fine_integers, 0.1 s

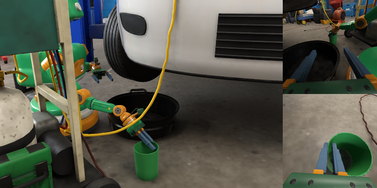R 595 -312 122, 75 -29 -60, -34 -94 2, 11. L 230 137 283, 61 -77 -18, -79 -62 1, 80. Camera 704 -1255 720, -16 93 -34, 99 17 0
59508,-31167,12241,26228,-4500,13133,1074,22987,13708,28285,18542,-8906,15383,8000

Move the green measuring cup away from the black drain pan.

59498,-31136,12243,26204,-4472,13126,9,22997,13705,28273,18533,-8910,15397,8000
